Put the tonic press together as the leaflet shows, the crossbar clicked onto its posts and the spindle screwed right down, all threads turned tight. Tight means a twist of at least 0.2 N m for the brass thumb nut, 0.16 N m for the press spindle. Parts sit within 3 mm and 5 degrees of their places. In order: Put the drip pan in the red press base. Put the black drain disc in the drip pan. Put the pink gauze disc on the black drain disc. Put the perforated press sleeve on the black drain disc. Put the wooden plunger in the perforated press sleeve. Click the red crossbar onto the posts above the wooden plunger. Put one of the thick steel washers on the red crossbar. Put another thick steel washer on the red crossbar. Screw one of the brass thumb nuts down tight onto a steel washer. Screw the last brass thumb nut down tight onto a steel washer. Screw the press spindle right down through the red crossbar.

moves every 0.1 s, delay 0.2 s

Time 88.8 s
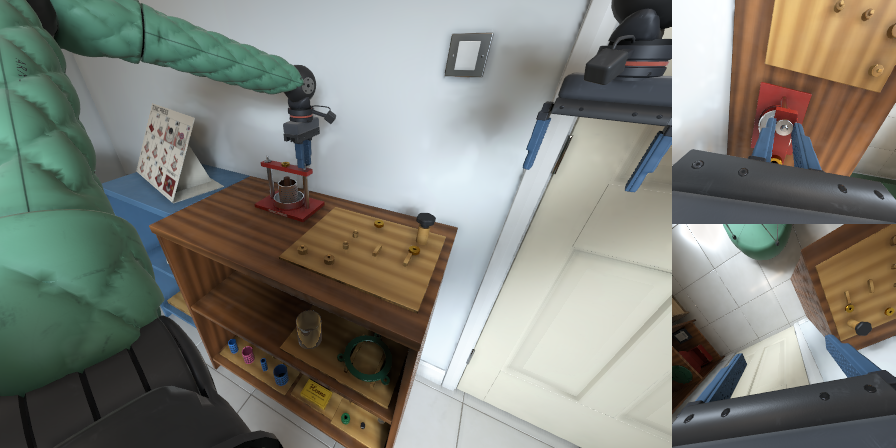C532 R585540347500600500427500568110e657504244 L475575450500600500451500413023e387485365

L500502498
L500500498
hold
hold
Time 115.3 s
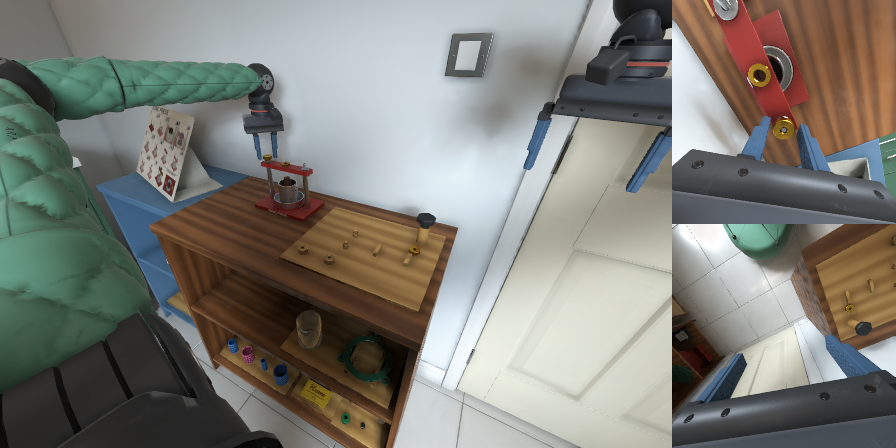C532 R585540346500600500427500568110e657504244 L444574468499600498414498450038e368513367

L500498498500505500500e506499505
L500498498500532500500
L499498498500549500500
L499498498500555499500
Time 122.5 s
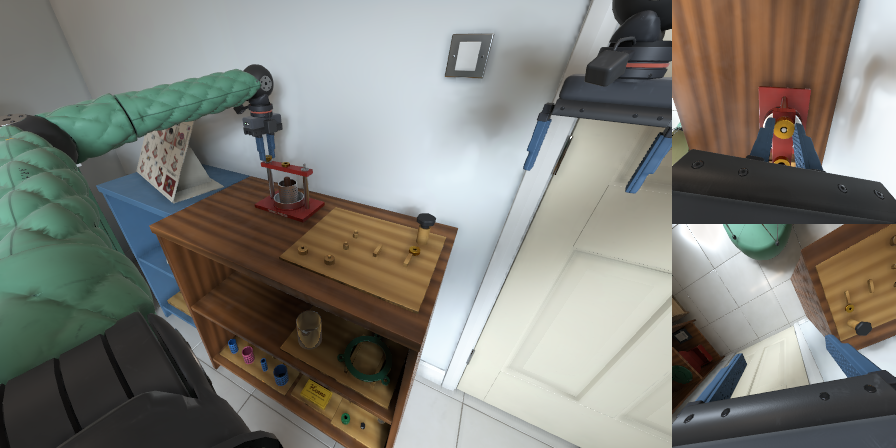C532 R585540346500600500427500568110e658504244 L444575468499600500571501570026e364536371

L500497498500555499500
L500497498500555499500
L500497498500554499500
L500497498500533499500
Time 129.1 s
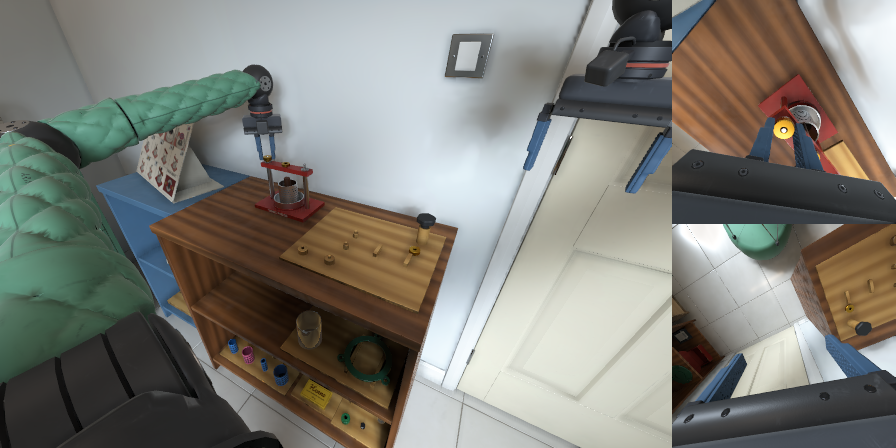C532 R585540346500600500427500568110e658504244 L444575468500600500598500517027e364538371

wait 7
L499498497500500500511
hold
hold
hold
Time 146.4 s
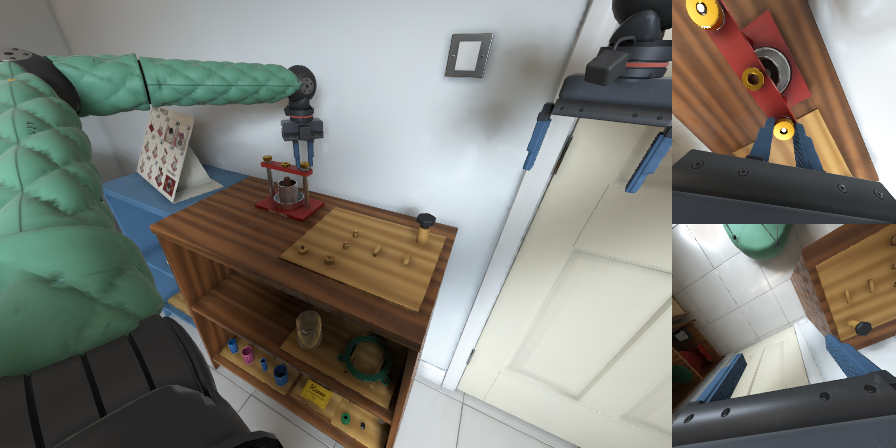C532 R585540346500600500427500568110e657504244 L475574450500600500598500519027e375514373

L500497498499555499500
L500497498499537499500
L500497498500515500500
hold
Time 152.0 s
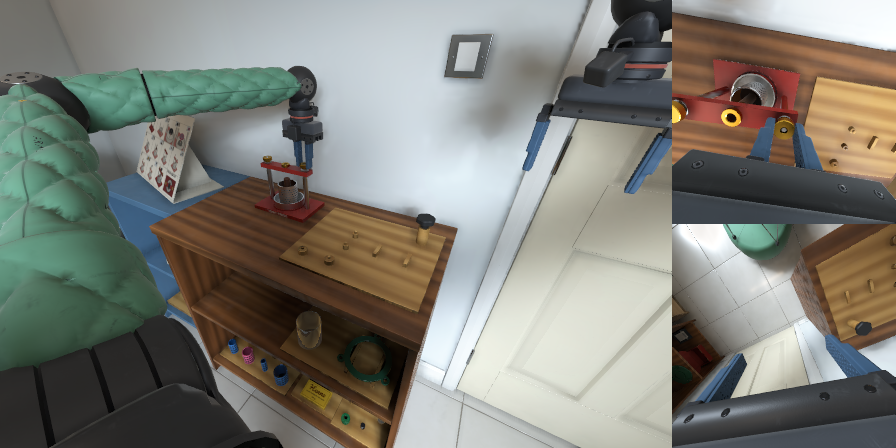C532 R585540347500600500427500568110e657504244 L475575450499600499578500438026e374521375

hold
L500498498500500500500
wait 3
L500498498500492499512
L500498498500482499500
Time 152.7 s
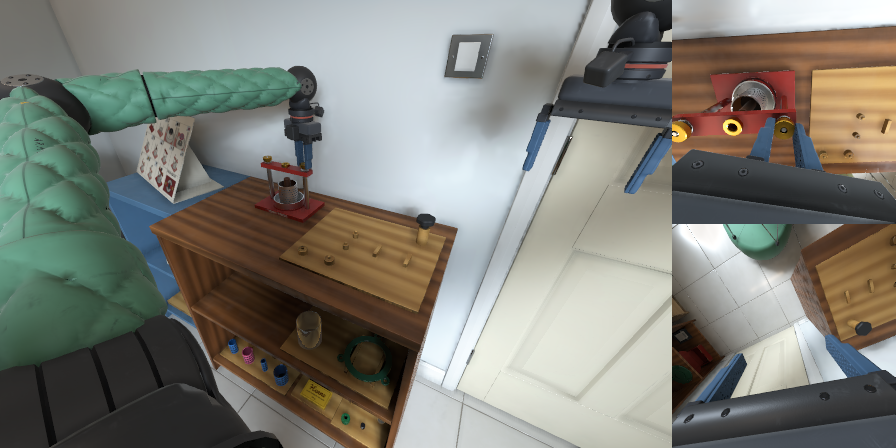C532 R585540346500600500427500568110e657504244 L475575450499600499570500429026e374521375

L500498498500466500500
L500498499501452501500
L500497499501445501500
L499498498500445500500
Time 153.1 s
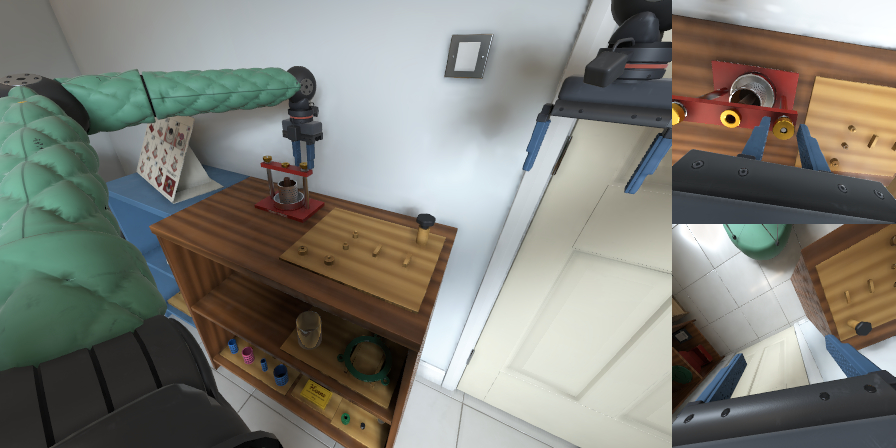C532 R585540346500600500427500568110e657504244 L475575450500600499587499451038e374521374

L499498498500444500500
L499498498501444501500
L500497498501443501500
L500498498500444501500
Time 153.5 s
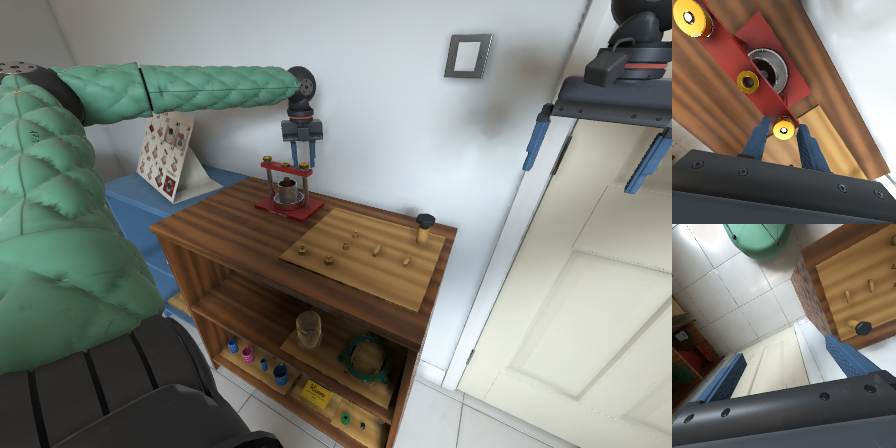C532 R585540346500600500427500568110e657504244 L475575450500600499596500529038e374516373

L500498498500443501500
L499497499501443501500e514477500
L499497498501443501500
L500498498500444501500
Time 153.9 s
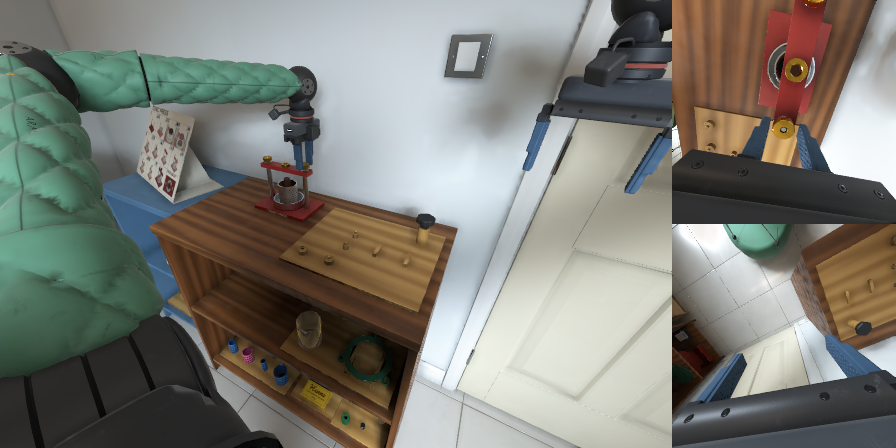C532 R585540346500600500427500568110e657504244 L475575450499600499543501590038e376509372

L500498498500443500500e517475499
L500498499501445501500
L500497498501444501500
L500498498501444500500e519475498
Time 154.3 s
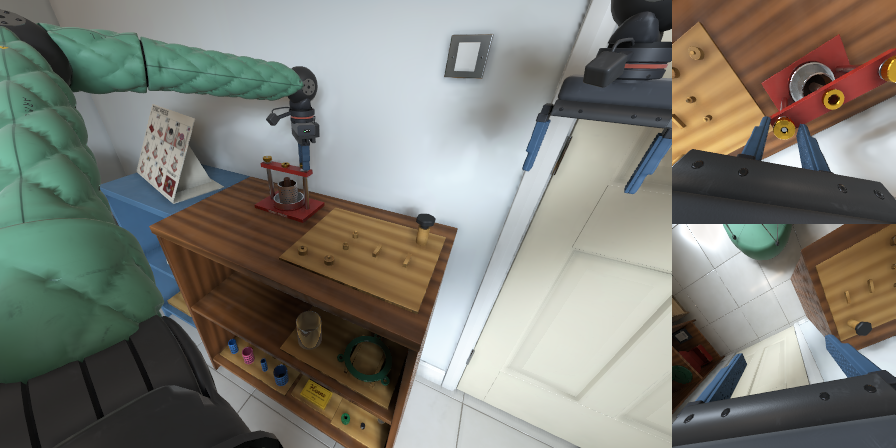C532 R585540346500600500427500568110e657504244 L475575450499600498461501592038e380500369

L499498498501444500500
L499497498500444501500
L500497498500444501500e527473498
L500498499501443501500
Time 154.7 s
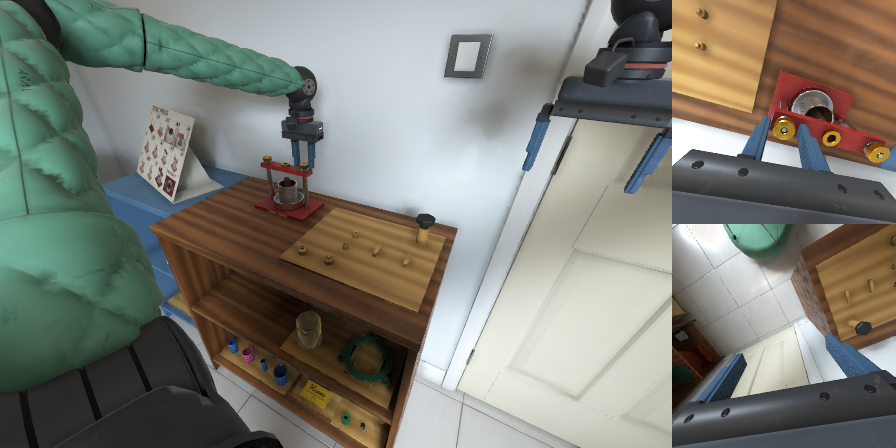C532 R585540347500600500427500568110e657504244 L475575450499600499406499533038e385488366

L500498499501445501500e531472497
L500498498501450500480
L500497498500474500500
L500498499500505500500
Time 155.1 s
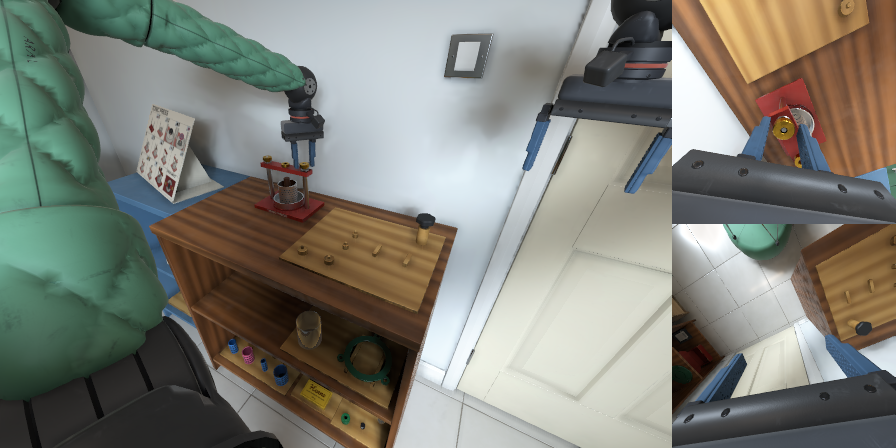C532 R585540347500600500427500568110e657504244 L475575450499600498412498453038e395475362

L499498499500532500500e491520512
L499498499500549499500
L499498499500555499500e482533516
L500498499500557499500
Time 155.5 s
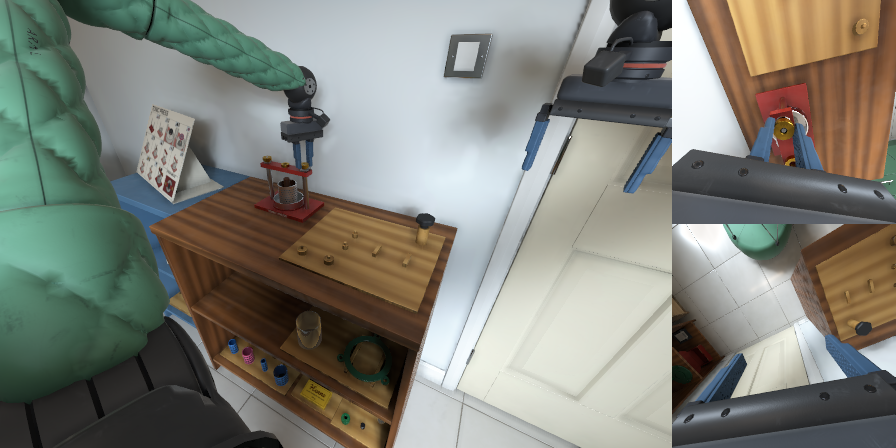C532 R585540347500600500427500568110e657504244 L475575450499600498413498450026e395474362

L500498499500558499500e486533516
L500498499499556499500
L500498499499556499500e490531514
L501498499500557498500
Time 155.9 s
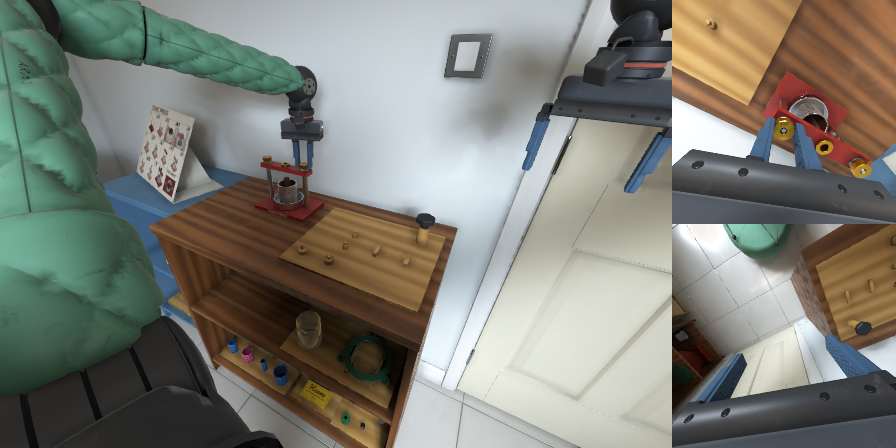C532 R585540347500600500427500568110e657504244 L475575450498600499405499530026e386487366

L501498499500557498500e493527512
L500498499500557499500
L500498499499557499500
L501498499499556499500
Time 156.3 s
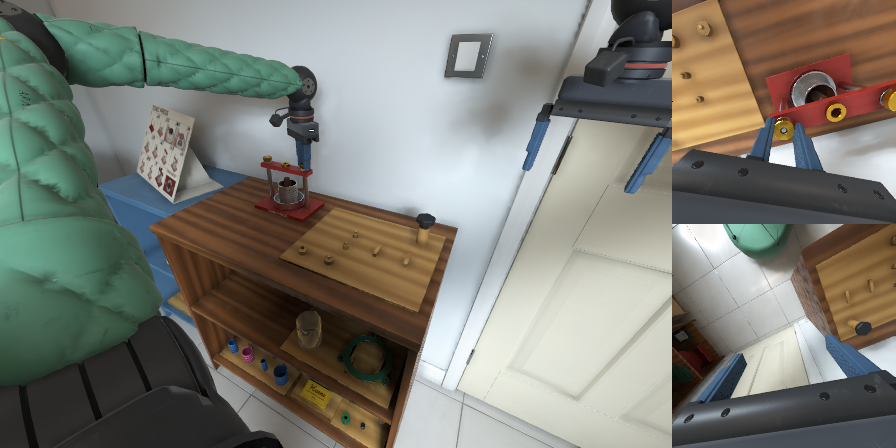C532 R585540346500600500427500568110e657504244 L475575450499600499457500590026e380499369

L501498498499558499500
L501498498499557499500e501516508
L500498498499556499500
L500498498499556499500
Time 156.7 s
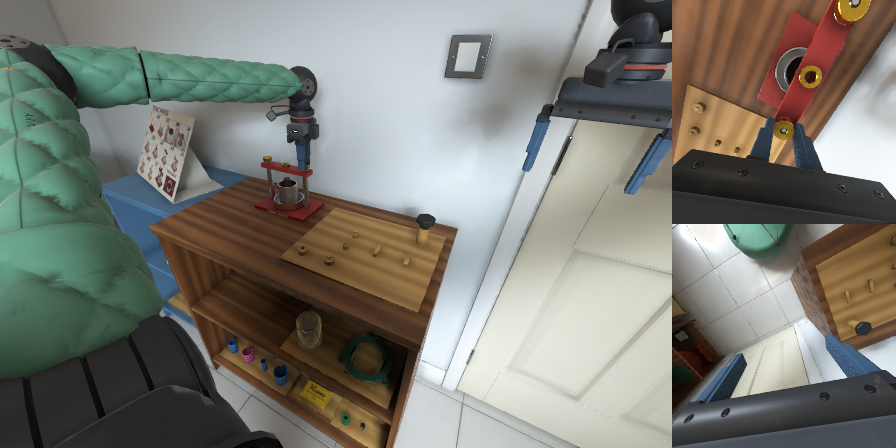C532 R585540346500600500427500568110e657504244 L475575450498600499539501592026e376510372

L500498498499557499500
L501498498499556498500
L500498498500556498500
L500498498500556498500
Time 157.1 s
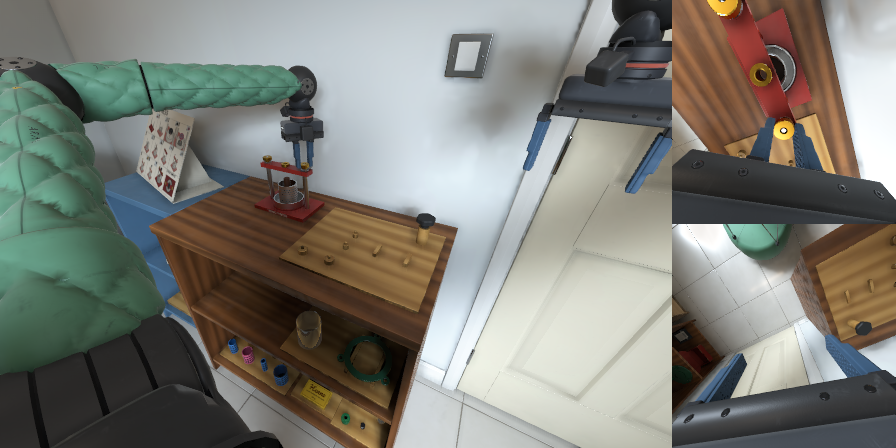C532 R585540346500600500427500568110e657504244 L475575450499600499594501533026e374516373

L500498498499556499500
L500498498499552499500
L500498498500534499500
hold
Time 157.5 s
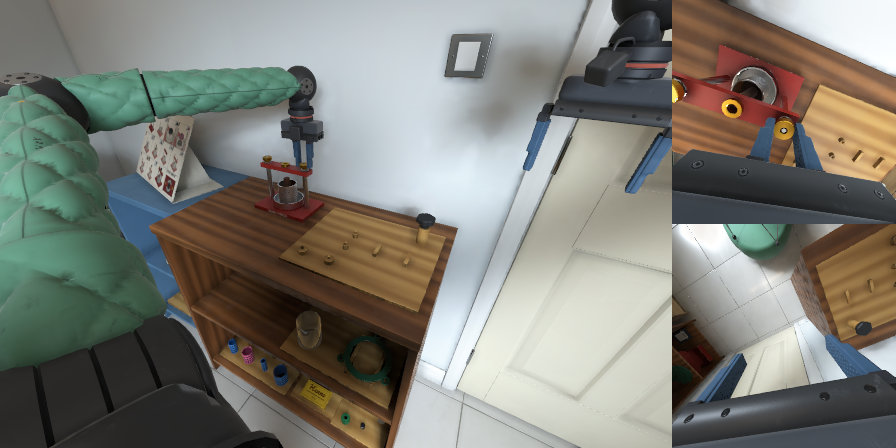C532 R585540346500600500427500568110e657504244 L475575450499600499588500453026e374521375

hold
hold
L500498498499492500512
L500498498499482500500
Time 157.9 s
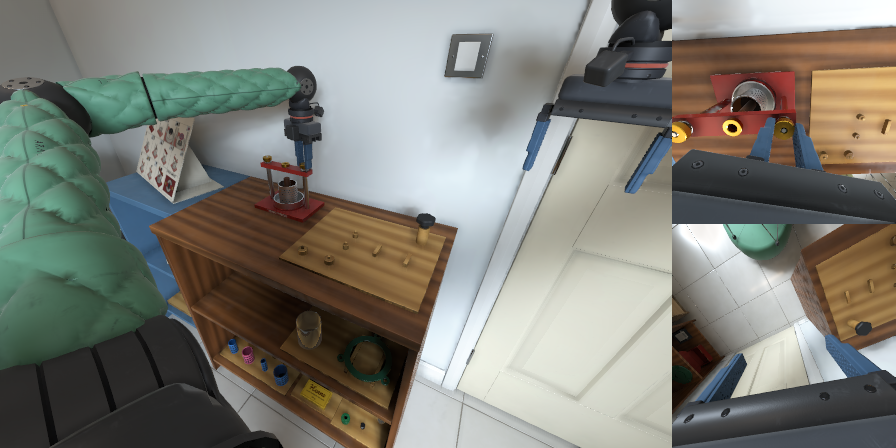C532 R585540346500600500427500568110e657504244 L475575450499600499570500429026e373523375

L500498498500466500500
L500498498501452500500
L499498498501446500500
L499497498500444500500
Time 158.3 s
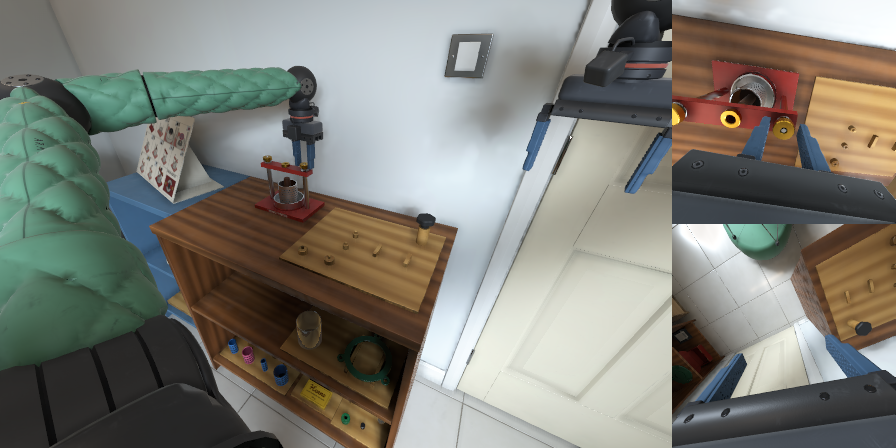C532 R585540346500600500427500568110e657504244 L475575450500600499587500451038e374521375

L500498498500444500500
L500498499500444501500
L500498499501444501500
L499498498501444501500
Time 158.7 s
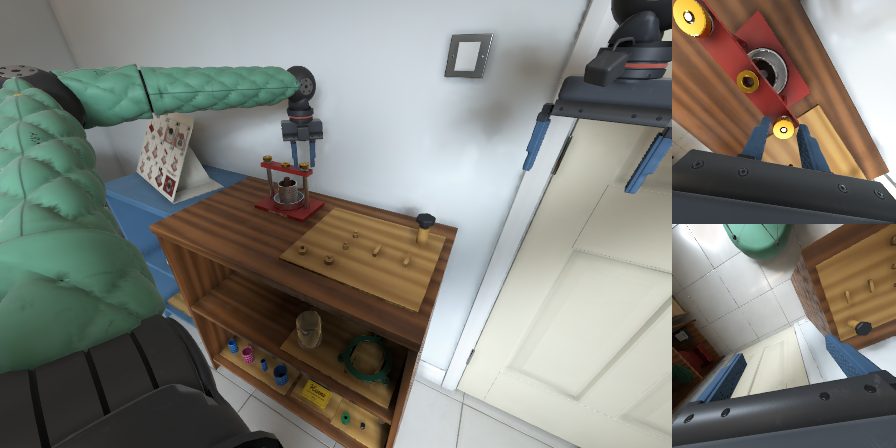C532 R585540346500600500427500568110e657504244 L475575450500600499595500530038e374518374

L499498498500445500500e511478499
L500497498500444500500
L500497498500444501500
L499498498500445501500
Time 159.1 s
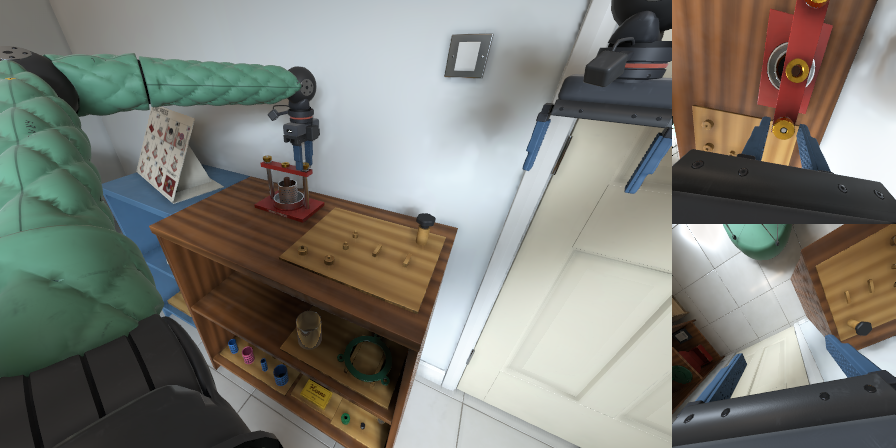C532 R585540346500600500427500568110e657504244 L475575450500600500542500591038e375511372

L499498499501444501500
L499498498501443500500e516476499
L500497498501445500500
L500497498500445500500
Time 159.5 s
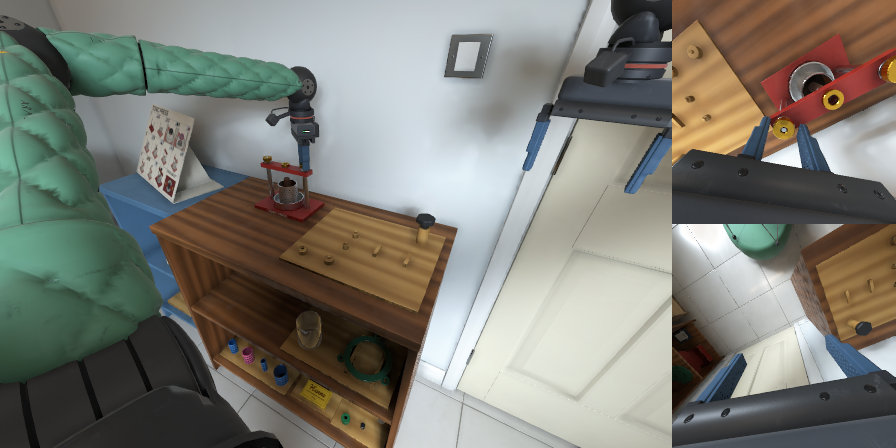C532 R585540347500600500427500568110e657504244 L475575450499600500460500592038e379501370

L500498498500445501500e523474499
L500498499500444501500
L500497499501443501500e526471498
L499498498501445500500e527471497
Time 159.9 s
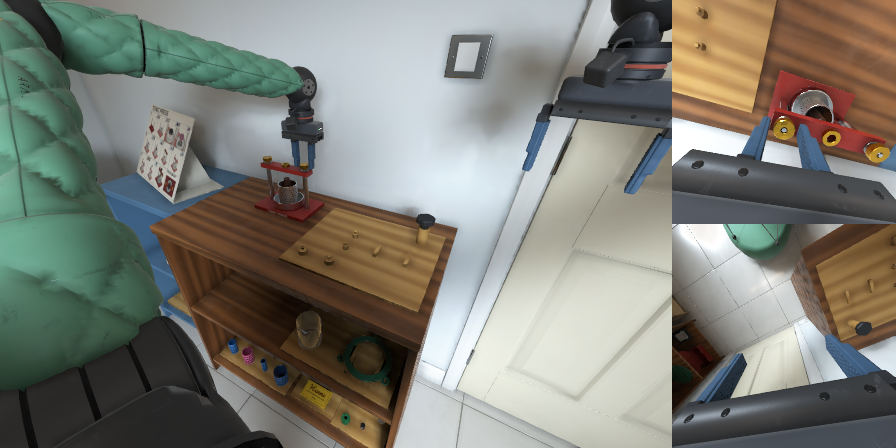C532 R585540347500600500427500568110e657504244 L475575450499600499406499533038e384490367

L500497498501444500500
L500498498501449500480
L500498499500475500500
L499499498500505500500
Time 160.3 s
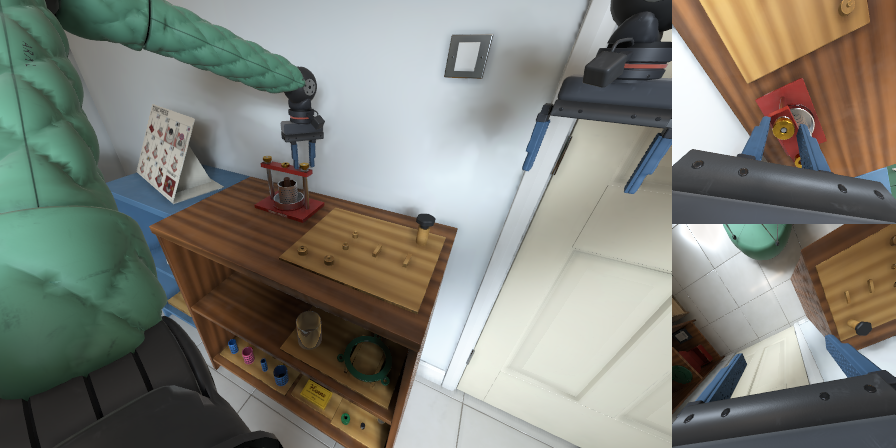C532 R585540347500600500427500568110e657504244 L475575450499600499412498452038e393477363

L499499499500532500500e492519512
L499498499500549500500
L500498499500555499500e484532515
L500498499500556499500
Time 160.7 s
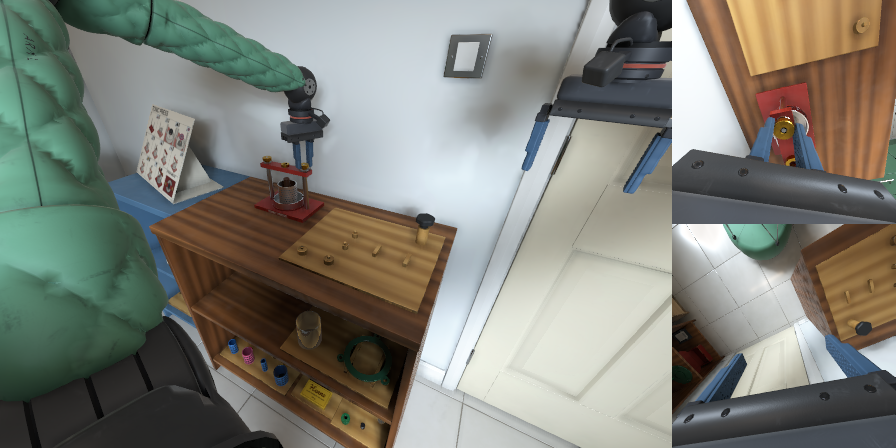C532 R585540347500600500427500568110e657504244 L475575450498600499413498450027e393477363

L500498499500557499500
L500498499500557499500e489532514
L501498499500557499500
L501498499500557499500
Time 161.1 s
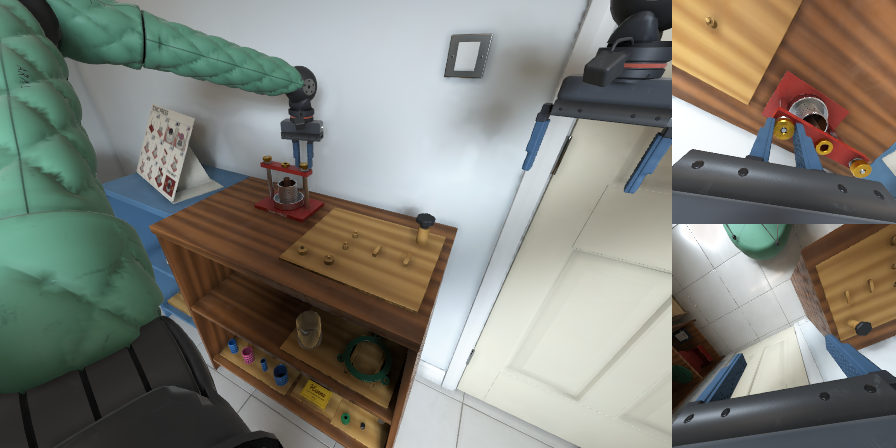C532 R585540347500600500427500568110e657504244 L475575450498600499404498529027e384490366

L501498499499557499500e495526512
L501498499499556499500
L501498499500558499500
L501498499500556499500
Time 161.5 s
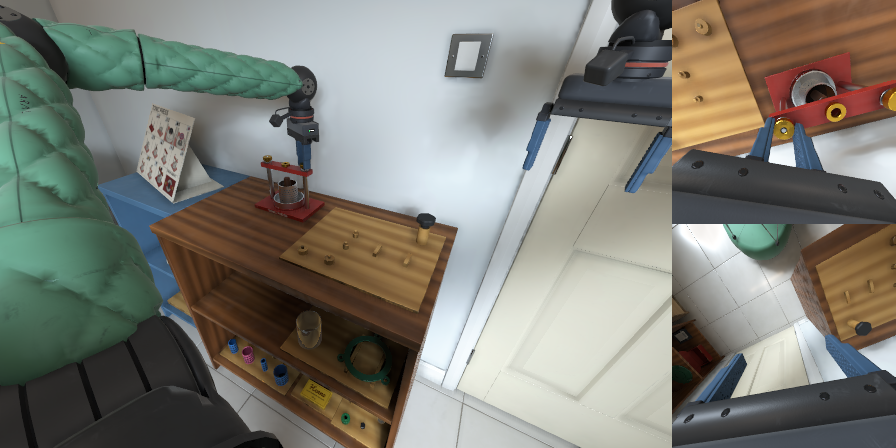C532 R585540347500600500427500568110e657504244 L475575450499600500457499590027e379501369

L501498499499557499500e500517509
L501498498499558499500
L501498498499557499500
L501498498499557499500
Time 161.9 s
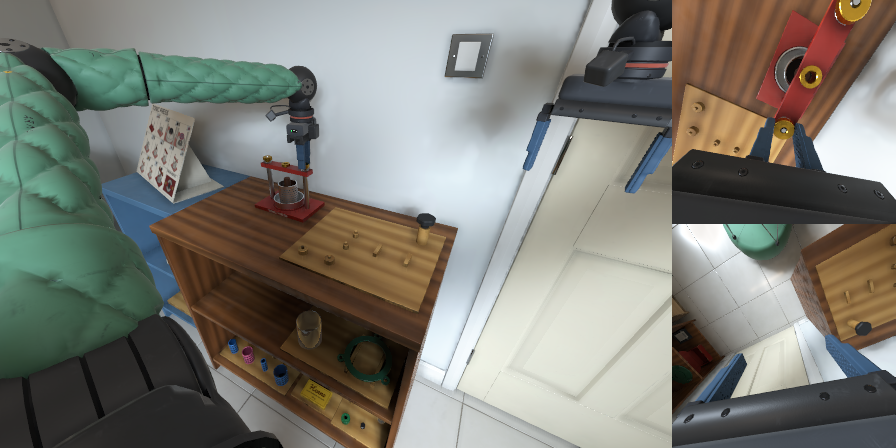C532 R585540347500600500427500568110e657504244 L475575450499600500538500592027e376510372

L501498498499556499500
L501498498499558499500
L500498498500557499500
L500498498500556498500
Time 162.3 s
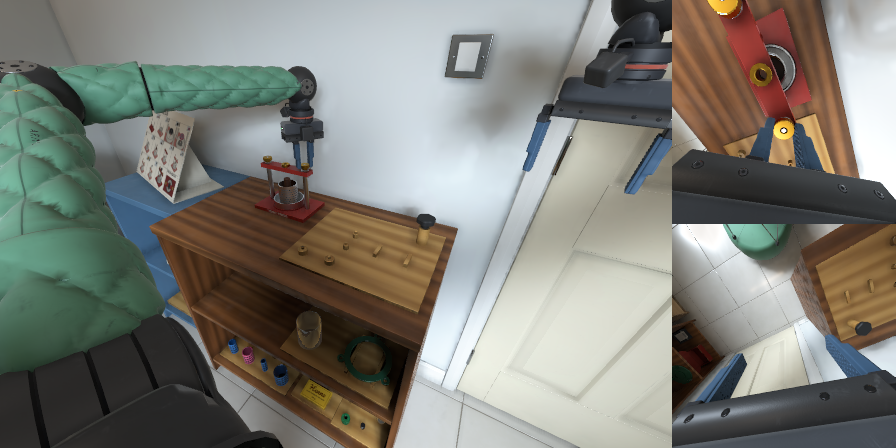C532 R585540346500600500427500568110e657504244 L475575450499600499594501534027e374517374

L500498498499557498500
L500498498499552499500
L500498498500532499500
L500498498500512499500
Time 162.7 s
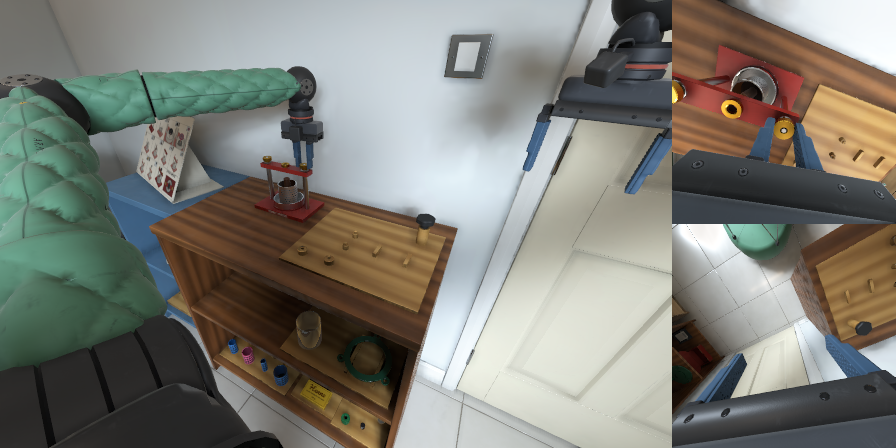C532 R585540346500600500427500568110e657504244 L475575450499600499588500452027e373522375

hold
hold
L500498498499492500511
L500499498499481500500
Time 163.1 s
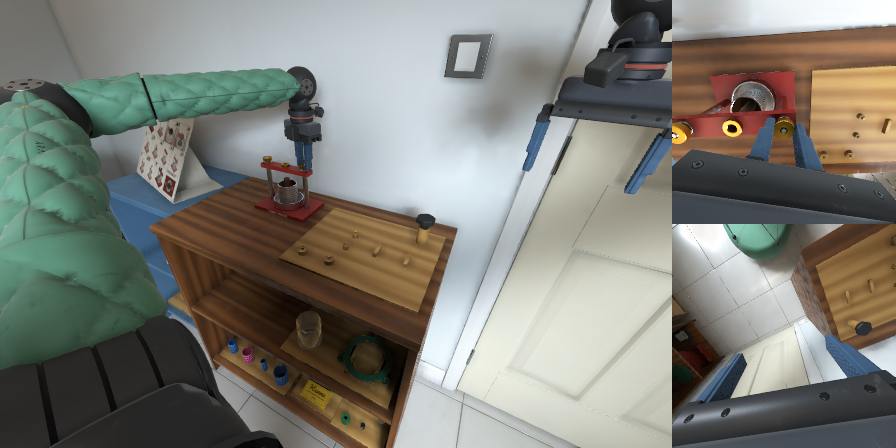C532 R585540346500600500427500568110e657504244 L475575450500600499570500428027e373523375

L500499498500466500500
L500498498501452500500
L500497498501446500500
L500497498500444500500
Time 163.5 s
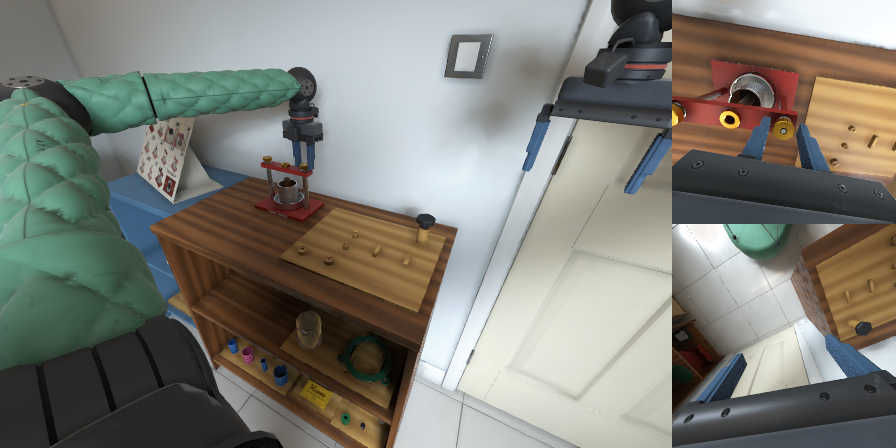C532 R585540346500600500427500568110e657504244 L475575450500600498587499451038e373522375

L499498498500444501500
L499498499500444501500
L500498499500444500500
L500498498501443500500
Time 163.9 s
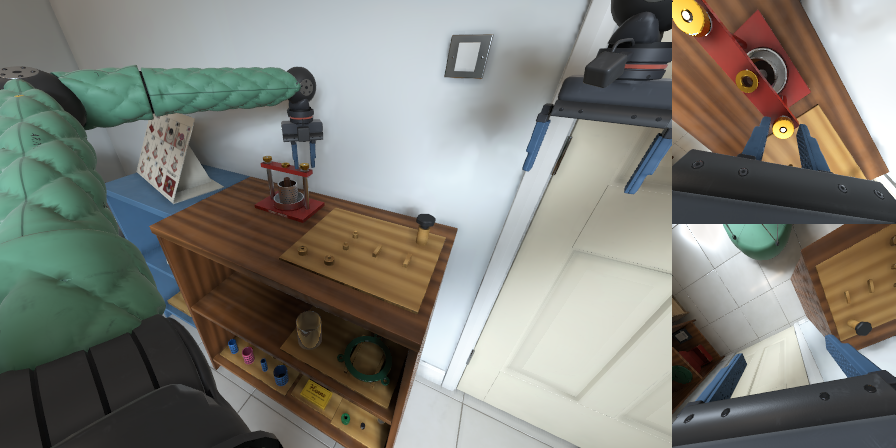C532 R585540346500600500427500568110e657504244 L475575450500600499595500530038e374518374

L499498498500443501500
L499497498500444501500e512477499
L500497498500443501500
L500498498501445501500
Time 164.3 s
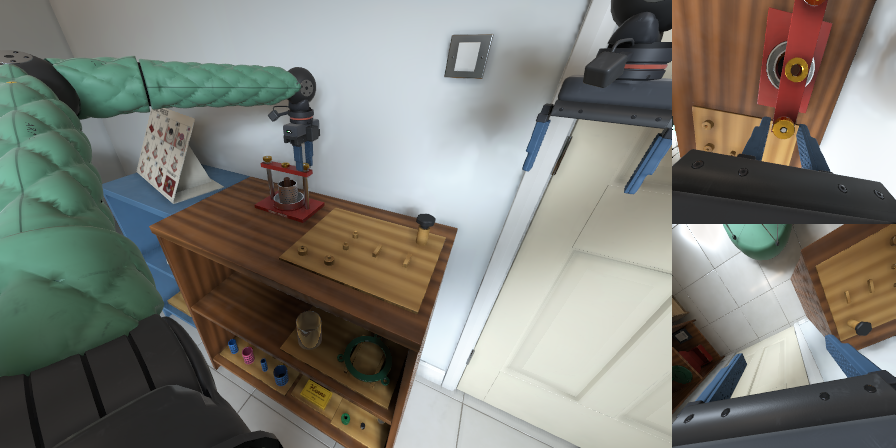C532 R585540346500600500427500568110e657504244 L475575450500600500543500591038e375512372

L499498499501444501500e515476499
L499498499500444500500
L500498498500443500500e518475499
L500498498500445500500
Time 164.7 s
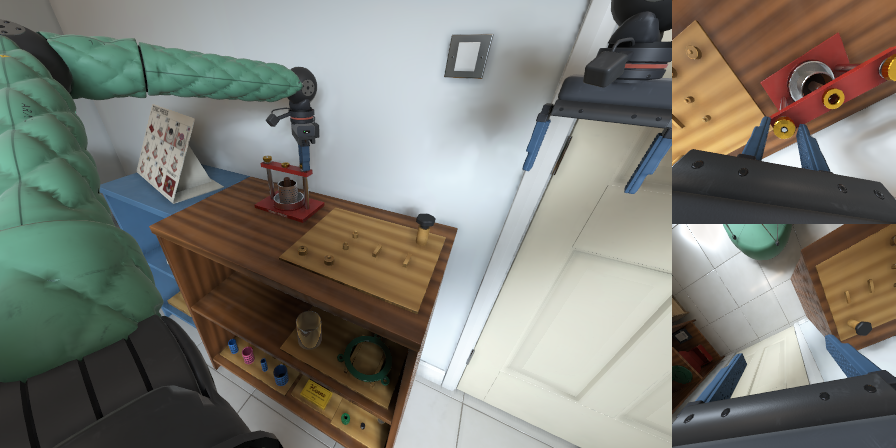C532 R585540346500600500427500568110e657504244 L475575450499600500462500592038e378503370

L500497498501444501500e521472498
L499497498501444501500
L500497498500444501500e525472498
L500498498500445500500
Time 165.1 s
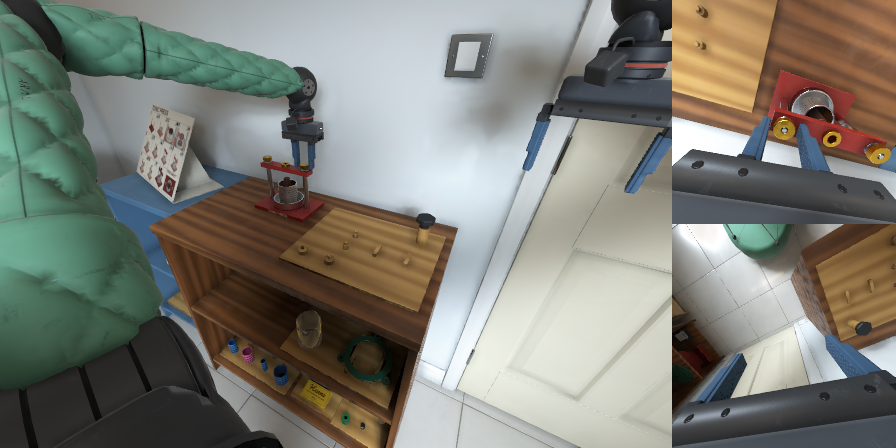C532 R585540346500600500427500568110e657504244 L475575450499600499405499533038e383491367

L500498499501445500500e528473498
L499498499501449500481
L500497498500475500500
L500498498500505500500
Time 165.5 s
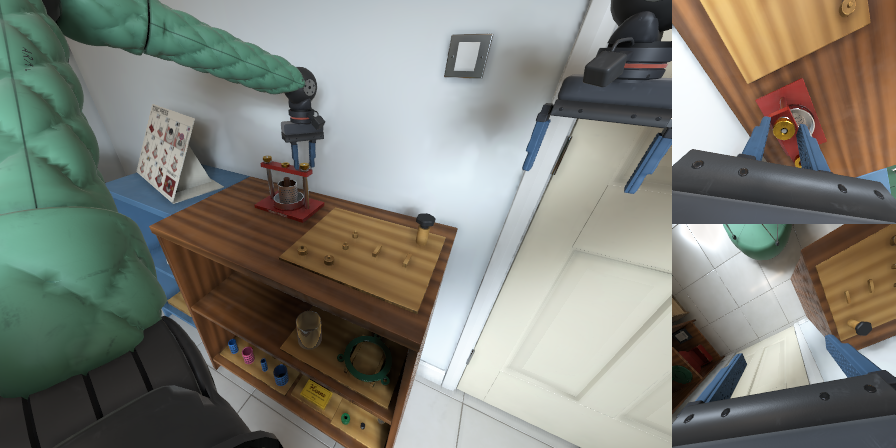C532 R585540347500600500427500568110e657504244 L475575450499600499412498452038e392478363

L500499499500532500500e493520512
L500499499500549500500
L500499499500556499500e484533515
L500499499500557499500
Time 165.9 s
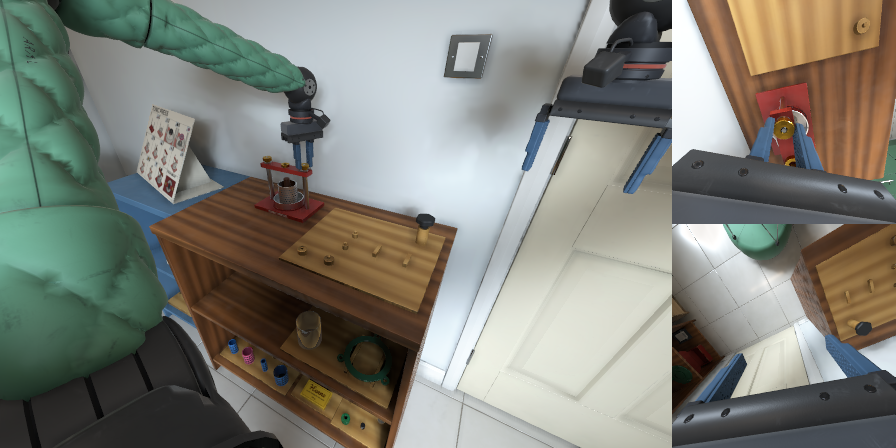C532 R585540347500600500427500568110e657504244 L475575450499600499414498449027e392478363

L500499499500557499500
L500499499500557499500e489532514
L501499499500557499500
L501499499500558499500
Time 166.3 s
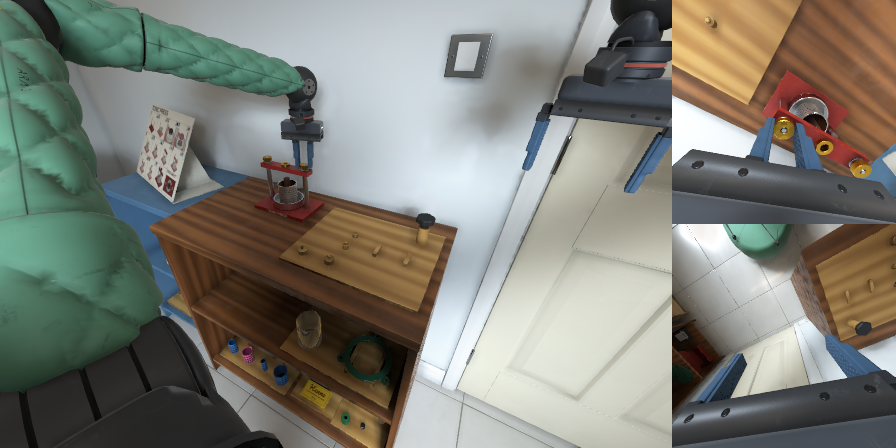C532 R585540347500600500427500568110e657504244 L475575450498600499404498529027e383491367

L501499499499557499500e495526512
L501499499499556499500
L501498499500558499500
L501498499500557498500
